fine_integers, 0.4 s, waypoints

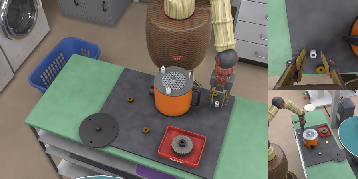R 553 187 909, 0 0 -100, -29 -96 0, 44. Base. Camera 1472 -16 2124, -62 -12 -78, -10 99 -7
55279,18653,90890,31072,-4622,4,4407,0,0,0

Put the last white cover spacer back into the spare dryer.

55324,18605,89664,31058,-4619,-16,0,1,0,0
